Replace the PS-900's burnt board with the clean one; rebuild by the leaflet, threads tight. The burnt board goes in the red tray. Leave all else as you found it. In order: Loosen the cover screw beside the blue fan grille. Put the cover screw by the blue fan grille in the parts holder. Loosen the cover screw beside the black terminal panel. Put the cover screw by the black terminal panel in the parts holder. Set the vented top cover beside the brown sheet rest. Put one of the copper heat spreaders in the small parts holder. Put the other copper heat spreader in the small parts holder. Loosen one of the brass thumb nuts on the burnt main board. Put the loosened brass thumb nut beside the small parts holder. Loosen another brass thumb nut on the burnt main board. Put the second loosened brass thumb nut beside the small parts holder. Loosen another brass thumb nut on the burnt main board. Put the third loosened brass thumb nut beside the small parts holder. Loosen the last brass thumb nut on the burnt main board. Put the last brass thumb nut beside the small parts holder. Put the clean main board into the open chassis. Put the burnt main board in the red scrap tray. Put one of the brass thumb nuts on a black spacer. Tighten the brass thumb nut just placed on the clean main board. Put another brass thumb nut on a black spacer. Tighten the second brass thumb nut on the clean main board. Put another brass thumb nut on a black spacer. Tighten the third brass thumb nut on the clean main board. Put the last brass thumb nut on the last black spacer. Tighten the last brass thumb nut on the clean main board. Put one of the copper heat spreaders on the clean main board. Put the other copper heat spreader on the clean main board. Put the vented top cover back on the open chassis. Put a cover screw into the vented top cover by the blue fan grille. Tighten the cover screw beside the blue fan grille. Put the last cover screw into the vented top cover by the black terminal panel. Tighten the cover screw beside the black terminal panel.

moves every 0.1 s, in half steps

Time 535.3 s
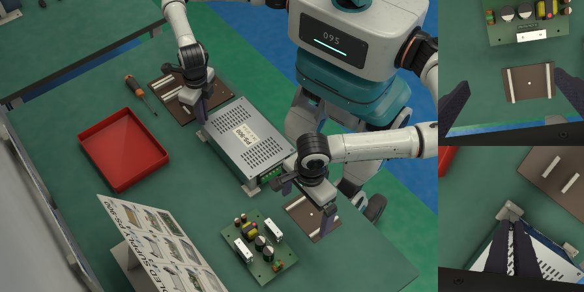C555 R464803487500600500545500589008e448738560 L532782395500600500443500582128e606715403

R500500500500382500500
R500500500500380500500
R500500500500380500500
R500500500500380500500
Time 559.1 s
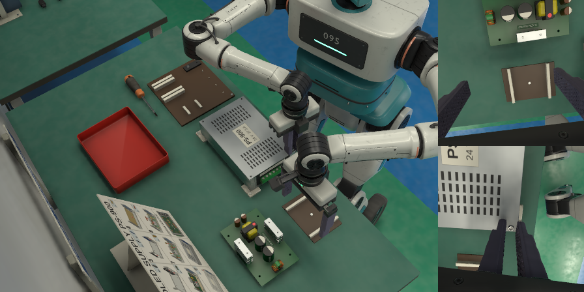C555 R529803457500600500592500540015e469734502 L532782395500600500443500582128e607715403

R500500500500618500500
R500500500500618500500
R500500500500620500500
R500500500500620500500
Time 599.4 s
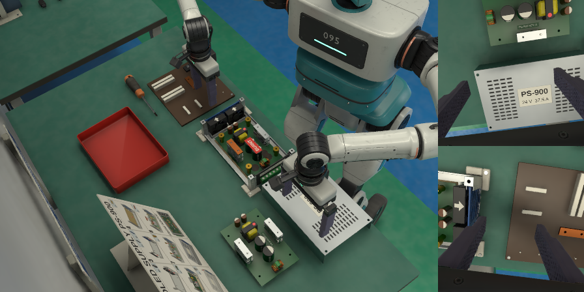C555 R467799507499600500444499583075e452735580 L532782396500600500443500582128e606716403

R544498401
R544498401
R543498402
R543498402
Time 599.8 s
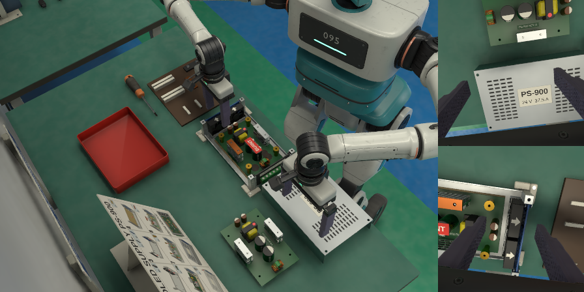C555 R476799488500600501443499582075e447734554 L532782396500600500443500582128e606716403

R541498408e508490400
R537498419
R530498431
R526500444
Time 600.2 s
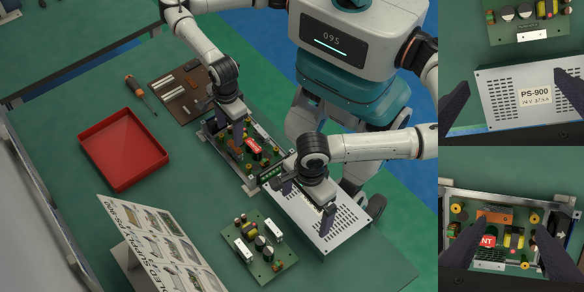C555 R486798468500600501443499582075e451733533 L532782396500600500443500582128e606716403

R517500462
hold
hold
R498500501
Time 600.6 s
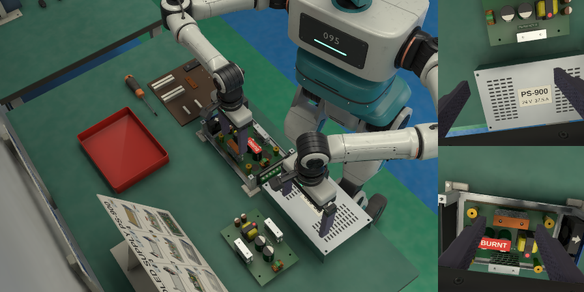C555 R488798463500600500443500582075e452733529 L532782396500600500443500582128e606716403

hold
R500508500500498500500
R500522500
R500530500
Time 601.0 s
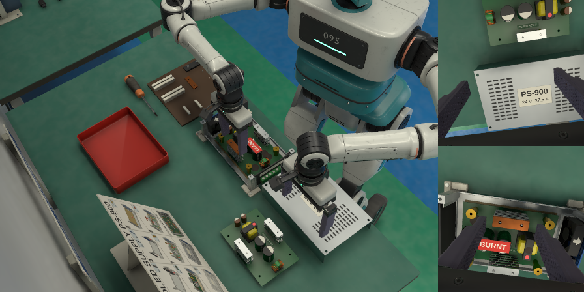C555 R488800463500600500443500582075e452734529 L532782396500600500443500582128e606716403

R500528500
R500518500
hold
hold
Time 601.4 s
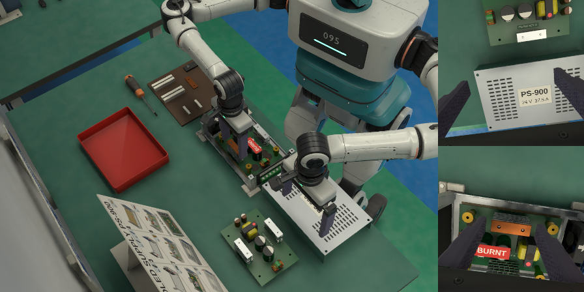C555 R488805463500600500443500582075e452736529 L532782396500600500443500582128e606716403

R500500500500500500460
R500500500500500500460
R500500500500500500460
hold
R500500500500500500460
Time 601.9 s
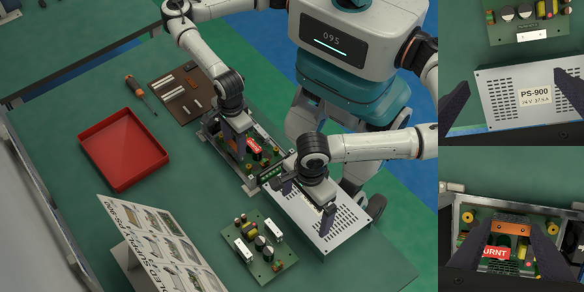C555 R488805463500600500443500582059e452736529 L532782396500600500443500582128e606716403

R500500500500500500490
R500498500500500500490
R500488500500500500490
R499478503
R493468517
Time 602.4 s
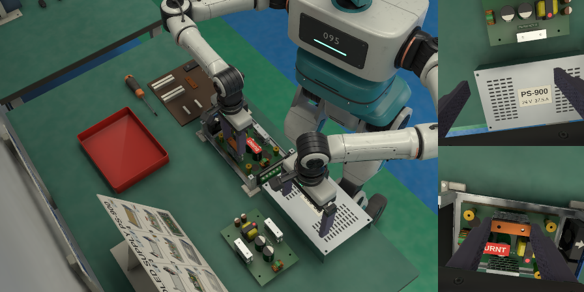C555 R488802463500600500443500582059e452735529 L532782396500600500443500582128e606716403

R485462537
R476476564
R466494584
R462502593e487500603
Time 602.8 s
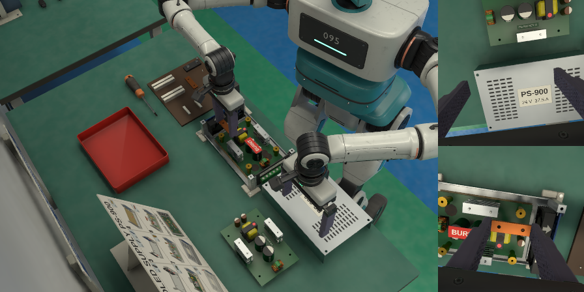C555 R482798478500600499443501582059e448733543 L532782396500600500443500582128e606716403

R463504595502502499500e495500606
R464504594
R464506594
R463506595
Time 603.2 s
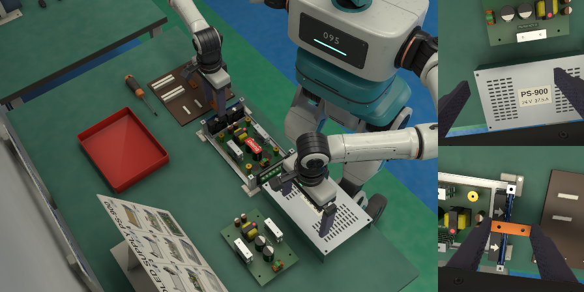C555 R474798496500600499443501582059e448734567 L532782396500600500443500582128e606716403

R464508594
R466520589
R467536581
R475550566502502499500
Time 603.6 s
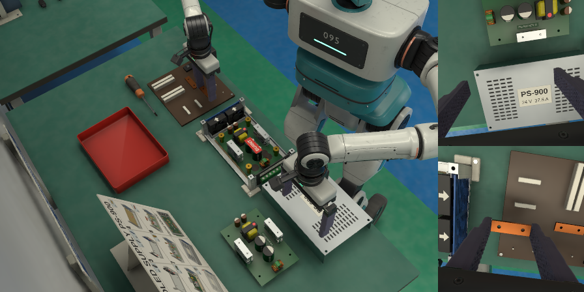C555 R466804517500600500443501582059e456737590 L532782396500600500443500582128e606716403

R483558547
R490556525
R496550509
R499538503
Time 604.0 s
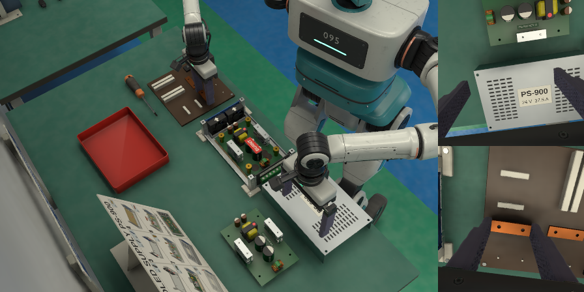C555 R464816522501600500444500583059e460739596 L532782396500600500443500582128e606716403

R500524500
R500512500
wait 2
R500502500500500500513
hold
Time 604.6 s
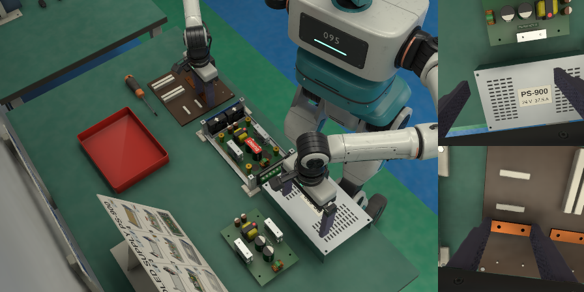C555 R464818522500600500444500583059e459740596 L532782396500600500443500582128e606716403

hold
hold
hold
hold
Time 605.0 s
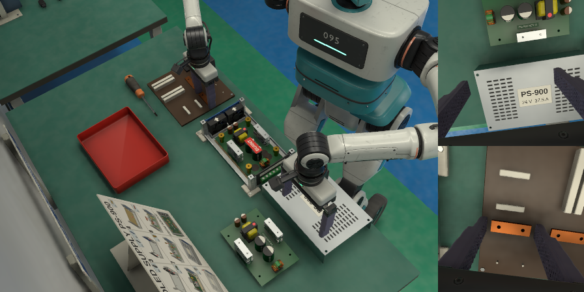C555 R464819522500600500444500583072e459740596 L532782396500600500443500582128e606716403

R500492500
R500482500
R501468497500514500500
R504456496500538500500
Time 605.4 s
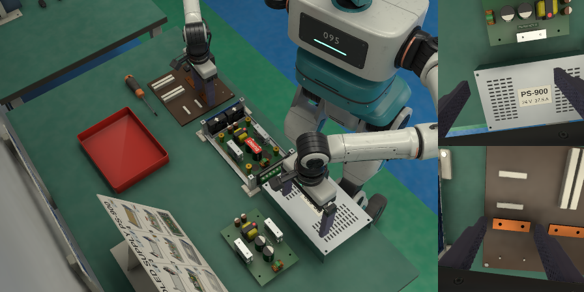C555 R464813522500600500451500587072e460739596 L532782396500600500443500582128e606716403

R509454491500566500460
R515458486500592500460
R523466479500604500460
R528472475500608500500e482490469 Le500500500
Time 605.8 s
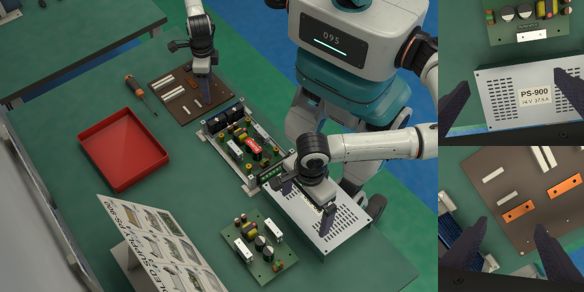C555 R467806519500600500508500600072e458738594 L532782396500600500443500582128e606716403

R530476471499608498500
R532478470499610498471
R532484470499610498500
R532488470500608500500
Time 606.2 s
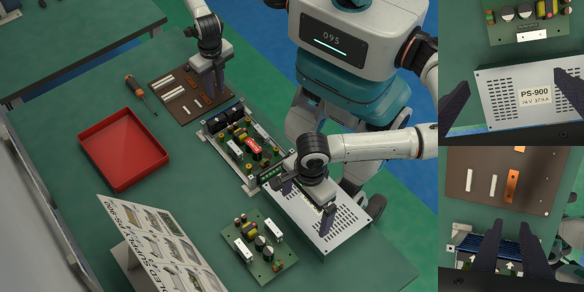C555 R475800512500600500584500554026e454737585 L532782396500600500443500582128e606716403

R536490469500608500500e481486454
R535494467499610498500
R535496467499610498500
R536500469500610500500
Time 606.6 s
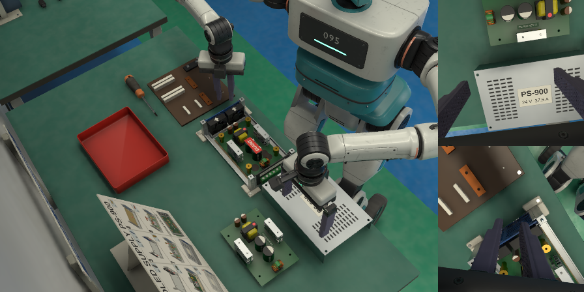C555 R483799505500600500597500475026e450735574 L532782396500600500443500582128e606716403

R535500467500610500500
R535500467499608498500e492488448
R536500469499608498500 Le501496502
R533500468500610500500
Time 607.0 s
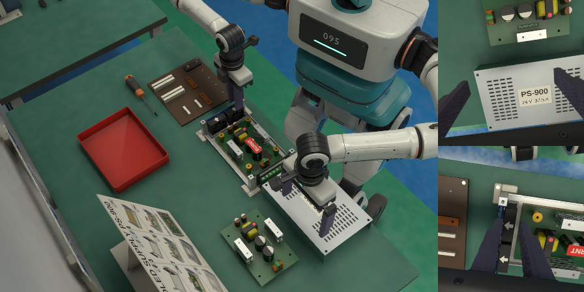C555 R491799498500600500548500412026e448732562 L532782395500600500443500582128e606715403

R533502468500610500500
R534508469500610500500
R529516472500594500500
R521530480500568500500
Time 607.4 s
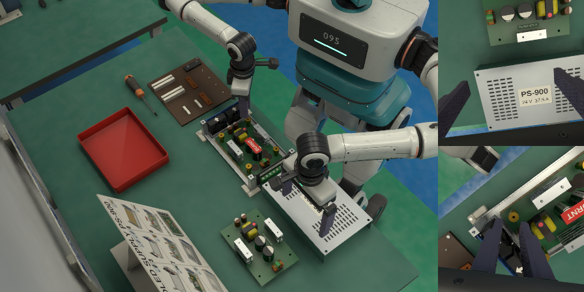C555 R497802492500600500476500403026e448732549 L532782396500600500443500582128e606715403

R512528489500540500500
R505514497500518500500
R502504499497504499500
R500500500
